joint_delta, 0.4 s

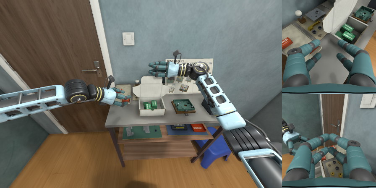R joints 67 18 -35 67 -67 60 -144, 621 17 234, 18 98 -6, 98 -18 0, 0, tips 19 -6 130, 19 7 131, -19 6 130, -19 -7 130. L joints 120 73 -116 128 -100 35 -67, 514 151 109, 63 -53 -57, -64 -77 0, 38, tips 19 27 131, 19 -28 131, -19 -27 131, -19 27 131. Torso joints 451. Base. Camera 139 12 429, 79 10 -61, 13 -99 0

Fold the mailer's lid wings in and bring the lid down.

R457531503577495474520500t500502500i500497498m500497499r500504499 L500500500502498501503489t500495500i500507500m500506500r500495499
